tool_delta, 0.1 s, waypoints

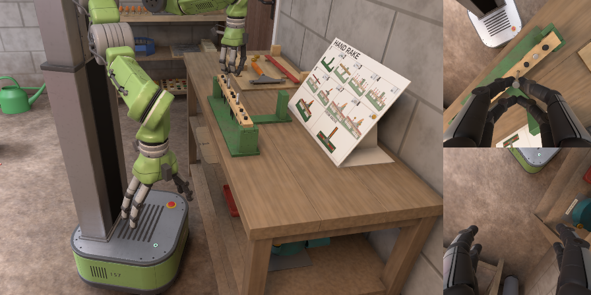R -123 552 613, 0 100 0, 77 0 64, 126, tips 18 -74 147, 18 74 147, -18 74 147, -18 -74 147. L 55 434 1185, -1 100 -3, 55 3 84, 2, tips 18 8 147, 18 -10 148, -18 -6 146, -18 6 146. Base. Camera 1399, 2 54 84, 100 -4 0

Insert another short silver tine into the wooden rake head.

R501501499501499500500i500500500m500500500 L500501539500498500498t500493497i500510496m500506498r500494498 B499500500
